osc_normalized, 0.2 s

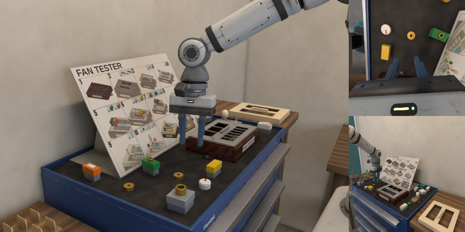R 476 212 84, -3 7 -100, 93 36 0, 36. Camera 48 828 389, 59 -75 -30, -79 -62 1

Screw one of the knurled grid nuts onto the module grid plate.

[-0.015, 0.231, -0.169, -0.069, -0.037, 0.078, 0.34]
